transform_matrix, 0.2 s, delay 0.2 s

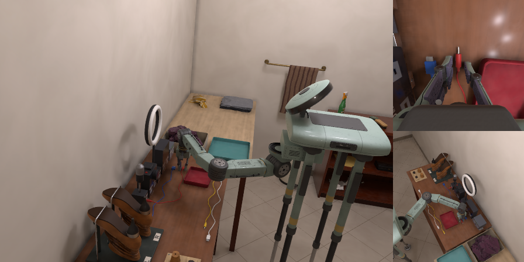R 776 -125 821, 1 -12 -99, -100 -1 0, 25. Base. Camera 467 1672 1921, 12 -90 -42, -98 -17 8
matrix: 0.007 -1.000 0.005 0.776 -0.993 -0.008 -0.120 -0.125 0.120 -0.005 -0.993 0.821; gripper: 0.025
base: 0.000 0.000 0.000

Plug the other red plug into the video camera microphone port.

matrix: 0.008 -1.000 -0.002 0.776 -0.992 -0.008 -0.124 -0.125 0.124 0.003 -0.992 0.819; gripper: 0.000
